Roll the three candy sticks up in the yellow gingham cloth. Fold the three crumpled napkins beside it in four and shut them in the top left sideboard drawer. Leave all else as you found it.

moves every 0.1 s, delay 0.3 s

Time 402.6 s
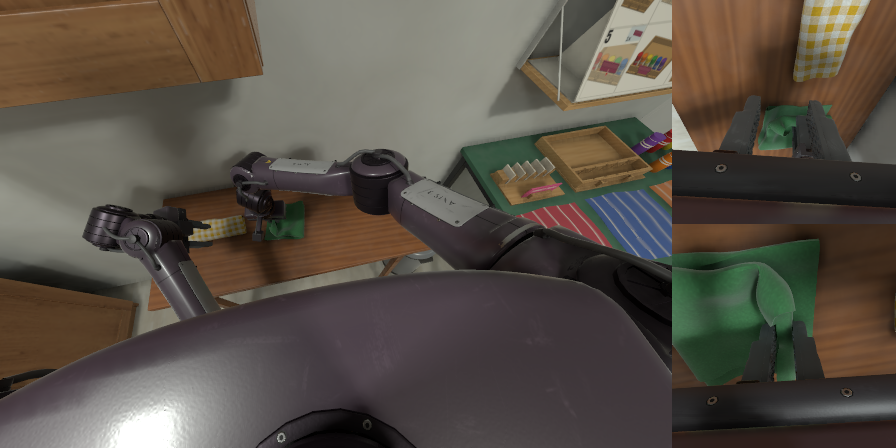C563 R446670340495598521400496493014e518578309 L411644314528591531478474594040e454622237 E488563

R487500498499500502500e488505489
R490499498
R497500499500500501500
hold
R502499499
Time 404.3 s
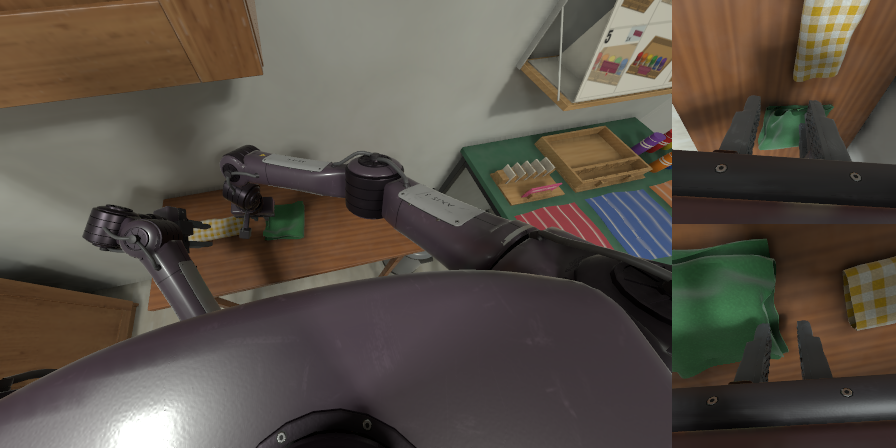C563 R439662339491598519401493489022e518577309 L411644314528591531479474594040e454622238 E488563

R542485496497494498500e537495517
R527491497e523493511
R510497498
hold
hold
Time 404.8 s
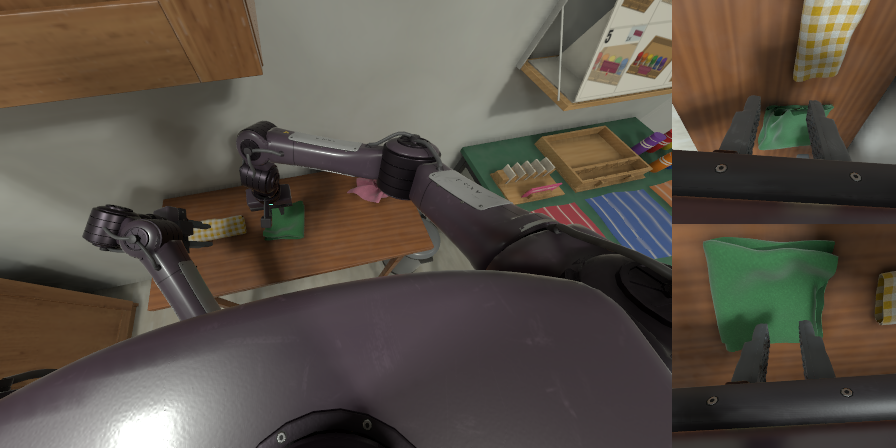C563 R456652338492599513403495478025e534575318 L410644314528591531479474594040e453622237 E488563

hold
hold
hold
hold
hold
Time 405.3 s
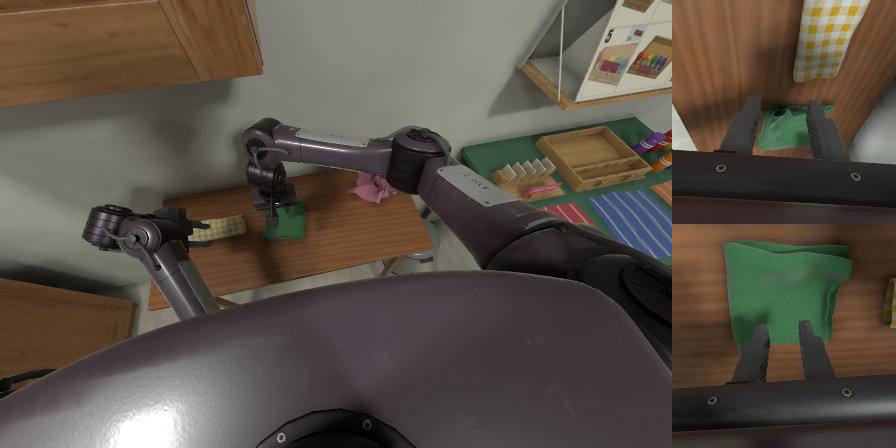C563 R457652337492599512403495477025e535575318 L410644314528591531478474594040e453622237 E488563

R501500500
hold
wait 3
Le492500499
Le486501497
R501499499
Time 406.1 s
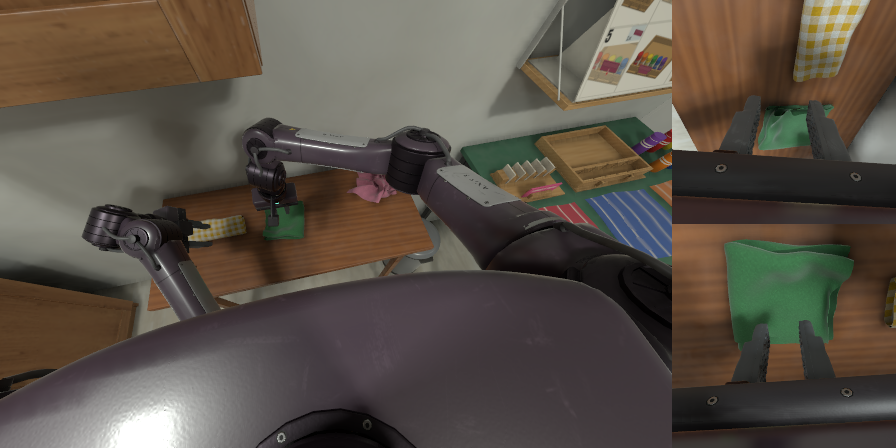C563 R457652337492599512403495478025e534575318 L410644314528591531479474594040e453622237 E488563

hold
hold
hold
B500495500
B500483501
B499468502
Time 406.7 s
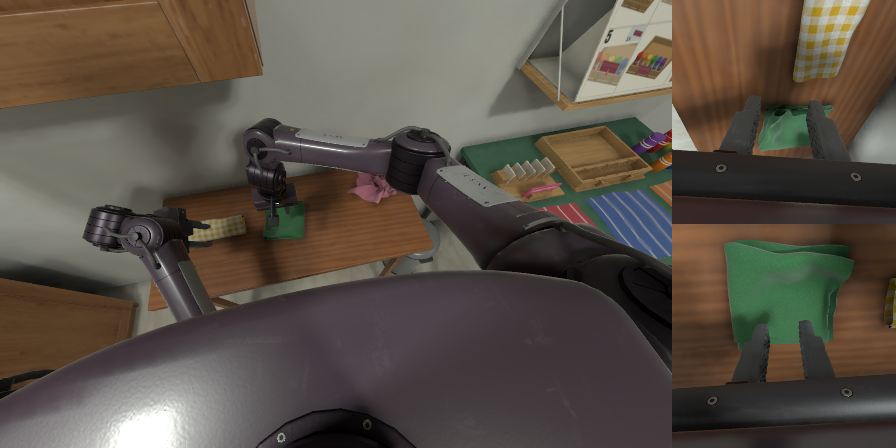C563 R457652337492599512403495478025e534575318 L410644314528591531478474594040e450622236 E488563

B499455502
B499446502
B499443503
B499445503
B500452503
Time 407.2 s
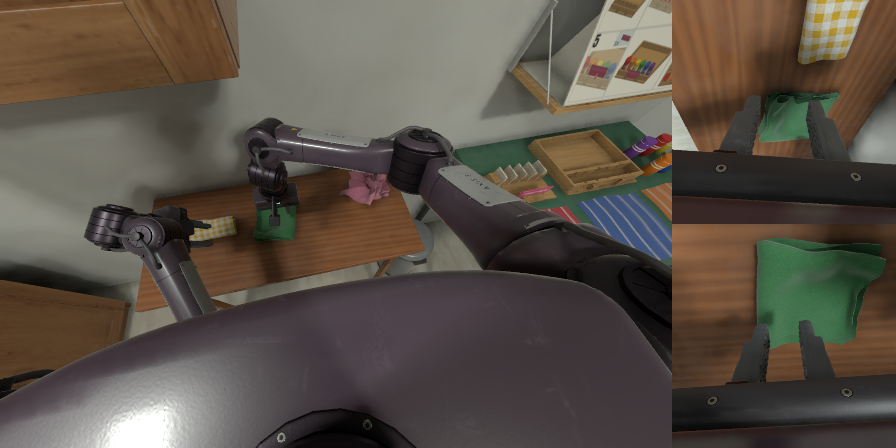C563 R458652338492599513403495478025e540575319 L412644314528591531479474594040e455622237 E489563

B500463502
B500477501
hold
hold
hold
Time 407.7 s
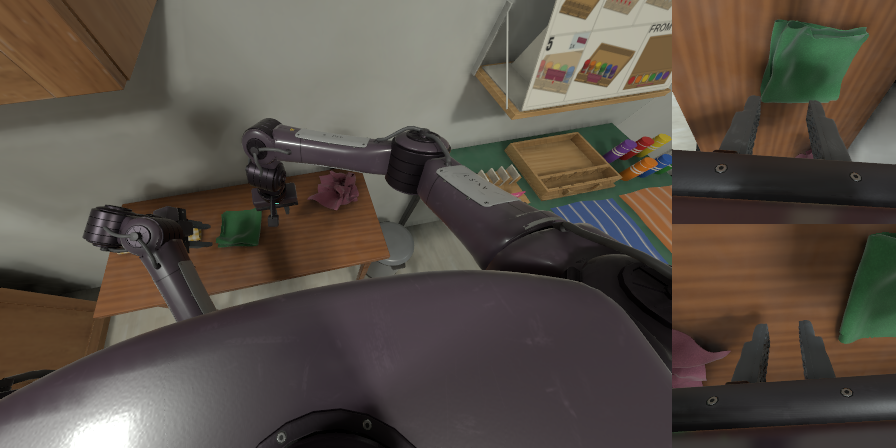C563 R456652337492599512403495478025e533575317 L410644314527591531479474594040e448622236 E488563

hold
hold
hold
hold
hold
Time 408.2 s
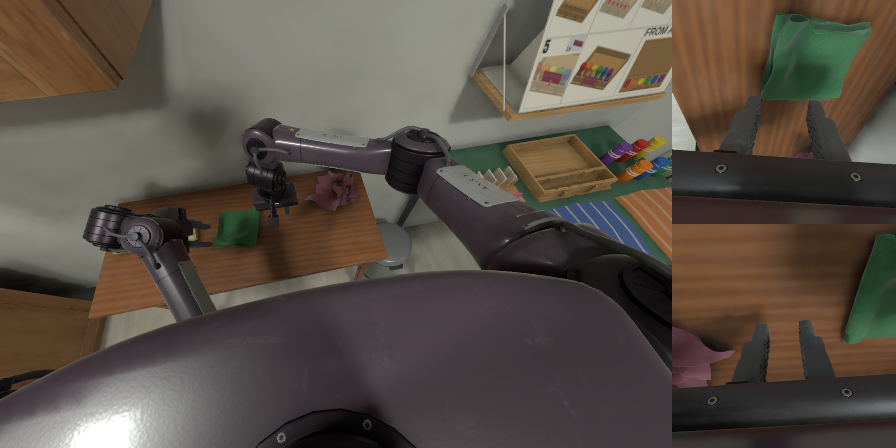C563 R457652338492599512403495477025e535575318 L411645314528591531478474594040e451622236 E488563

hold
hold
R514499518501500500500
R526499537
R529500543501501499500
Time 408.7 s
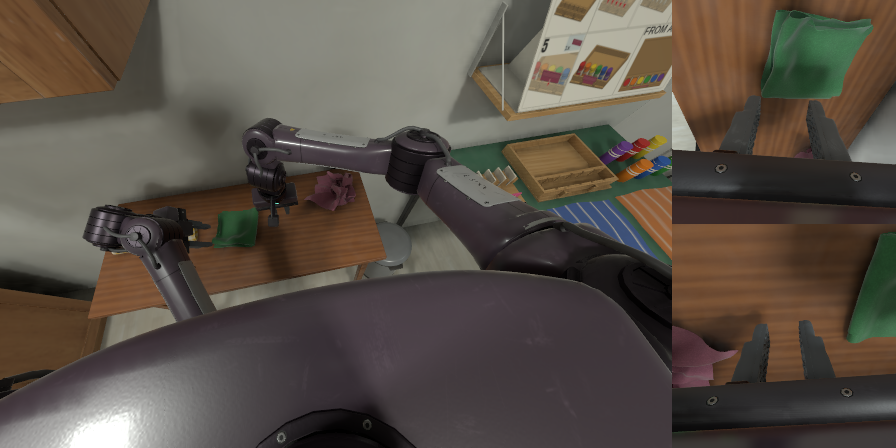C563 R457652337492599512403495478025e534575318 L410645314528591531478474594040e450622236 E488563

R527501540502501499500
R524500536502501499500
R523500534502501499500
R520501532502500499500
R518501530502500499500
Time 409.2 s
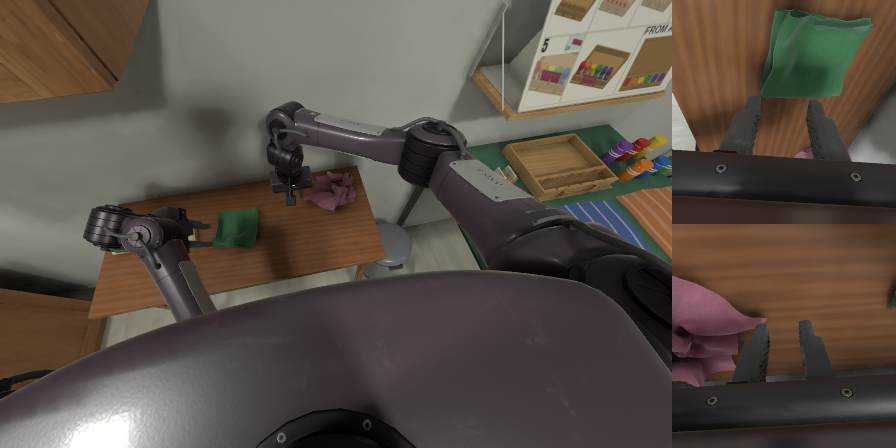C563 R469653357494599515402497478025e541572320 L410644314528591531479474594040e450622236 E488563

R516501526502501499500
R514502524502501499500
R511504521
R509507519
R509511517
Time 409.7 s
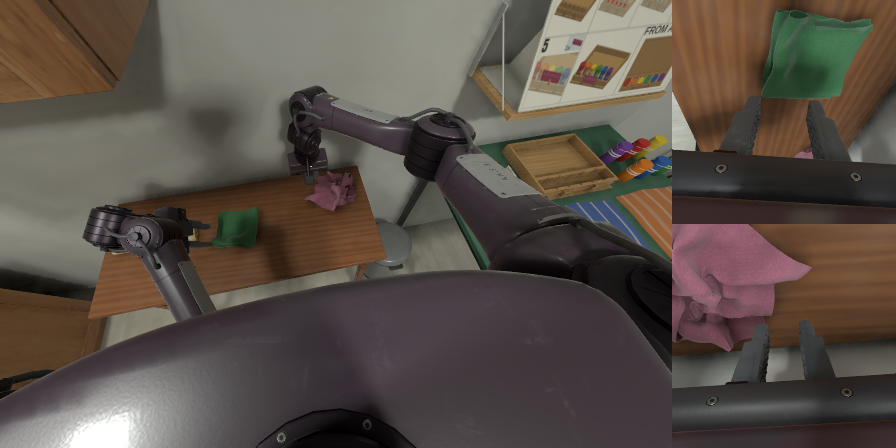C563 R479654374496598518402500479025e541570321 L410644314528591531479474594040e450622236 E488563

R507514516
R506516513
R504516510
R503510505
hold
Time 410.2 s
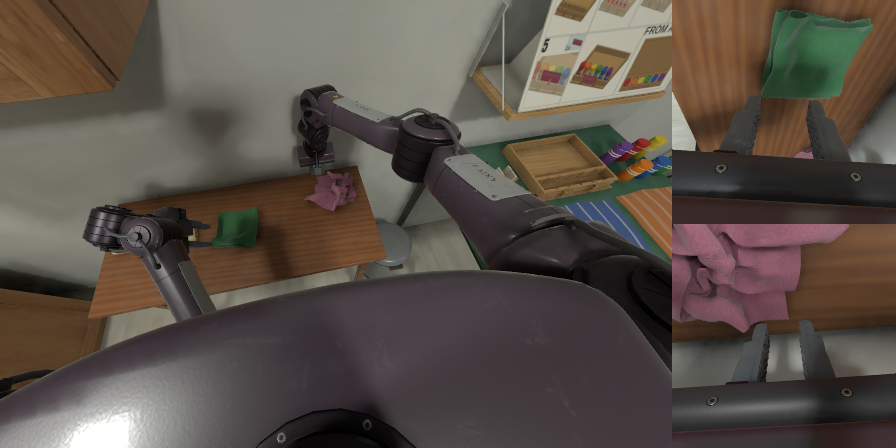C563 R483660384496598518402500480025e532570318 L410644314528591531479474594040e450622236 E488563

hold
hold
hold
hold
R501507498503500501500
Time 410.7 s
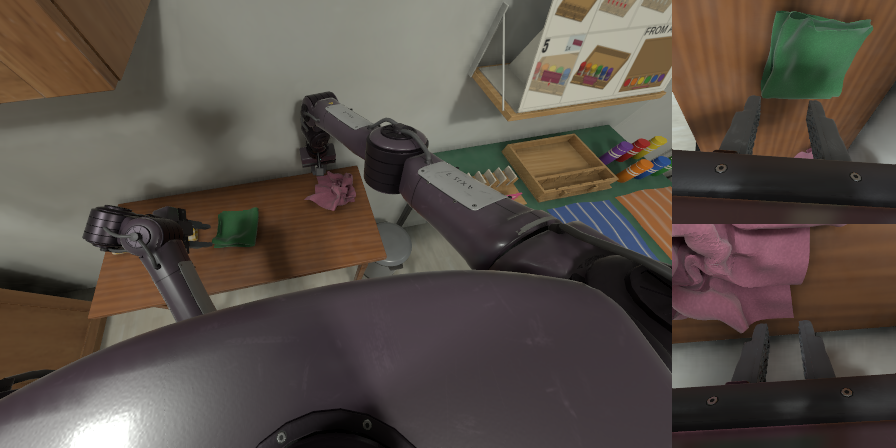C563 R483664387496598518402500479025e524570315 L410644314528591531479474594040e450622236 E488563

R501515500505500501500
R503516500505500501500
R501513500505500501500
R501510499504500501500
R501507498
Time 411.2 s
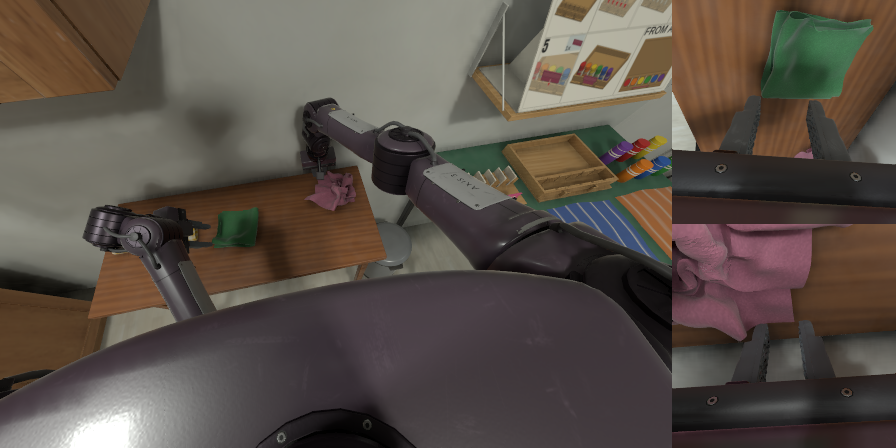C563 R483669388495597523402500479025e528574316 L410644314528591531479474594040e450622236 E488563

R502504498
R501503497
hold
hold
hold
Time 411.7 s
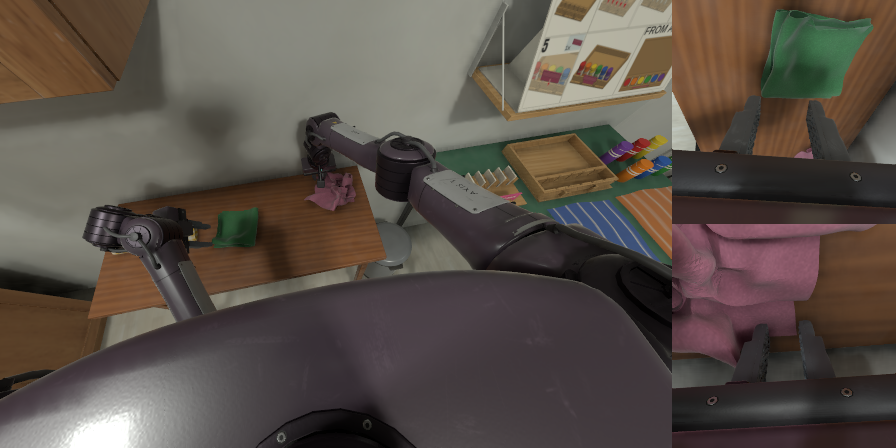C563 R483674388495596527402500479025e528577315 L410644314528591531478474594040e450622236 E488563

hold
R502501497500500500497
hold
R502501497500500501495
hold
R503501497499500500495
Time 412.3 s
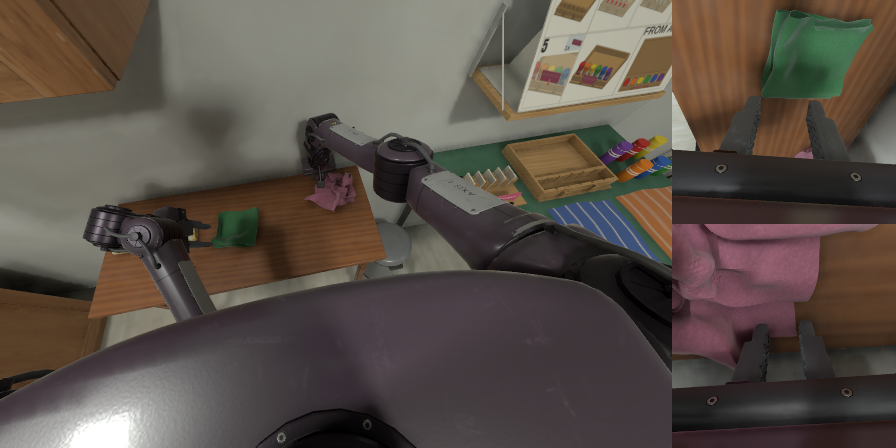C563 R483674389495596527402501480025e528577315 L410644314528591531478474594040e450622236 E488563

R504501498
R504501497500500500495
hold
R504501497500500501497
R505501497
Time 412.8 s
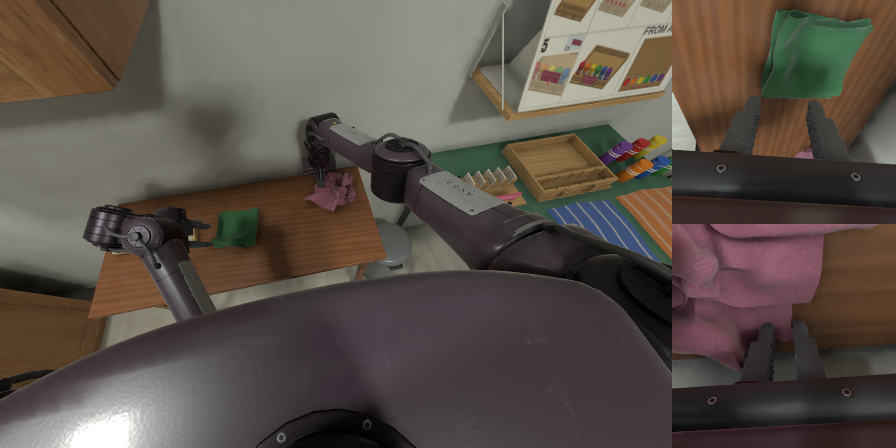C563 R484674389495596527402501480011e528577315 L410645314528591531478474594040e450622236 E488563

R505501497500500500497
R505501497
R505501498
R506501498
R506501498
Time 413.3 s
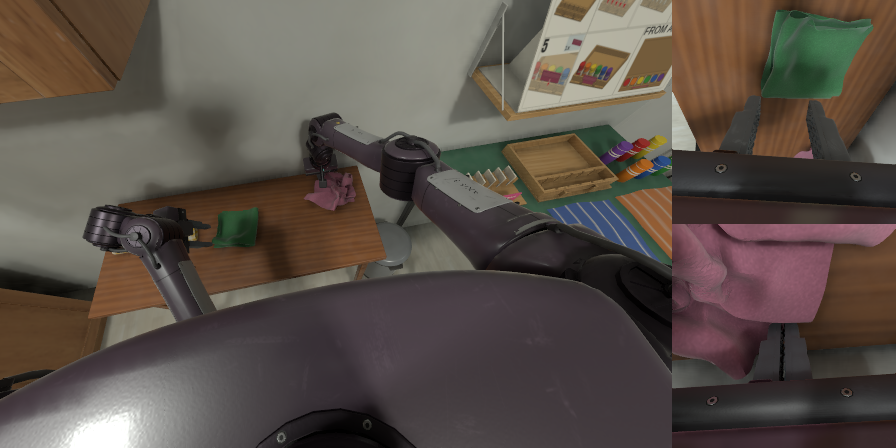C563 R484674389494596527402500479002e531577316 L410644314528591531478474594040e450622236 E488563

hold
hold
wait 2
L499499500499500501500
L497500500498500503500
R503501497 L494500501498500506500e494501499
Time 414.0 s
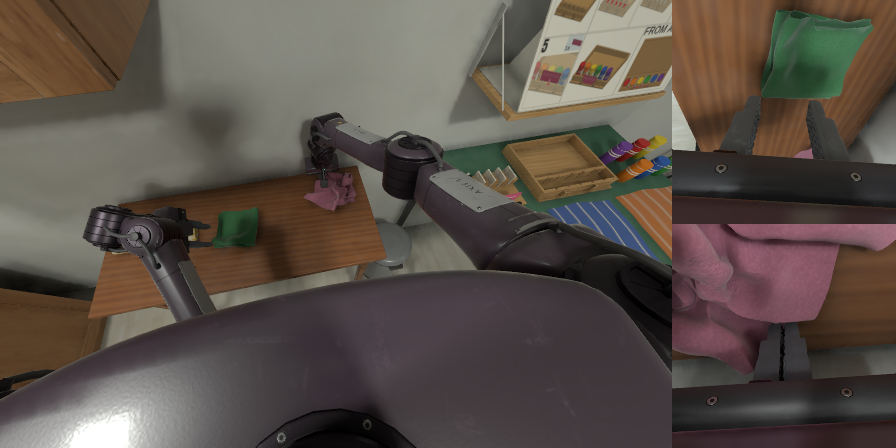C563 R485674389494596527402500479002e532577316 L410644314528591531478474594040e450622236 E488563

L492500501497500508500e493501498
L490500503497501510500e489500497
L488500505496501512500e485500495
L487500506496500514500e482500494
L487499508498501516500e480500492
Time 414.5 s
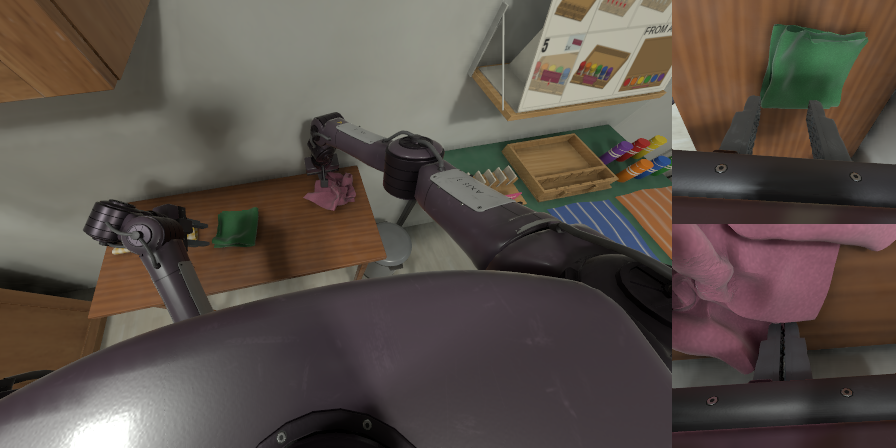C563 R485674389494596527402500480002e533577317 L408645315520594528481476595040e447623235 E488563

L488498511499502517500e479499492
L491498514500503518500e477498491
L496500516502504518500e475497490
L502502516504505516500e474496489
L508504517506506514500e473494489
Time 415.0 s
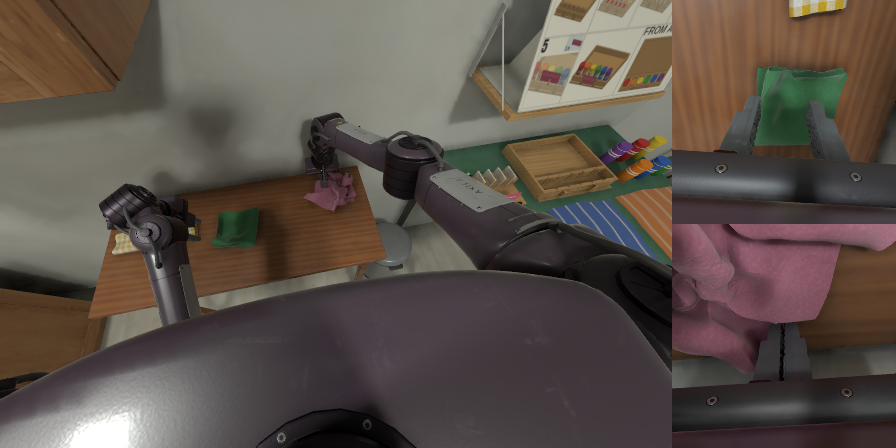C563 R486674389494596527402500480002e533577316 L400645319494597522489478597040e437623230 E488563

L512503517509504511500e473492489
L515500516513500507500e474491489
L518497516517497502500e475490489
L520495517520496497500e476489490
L521493518522495492500e477489492
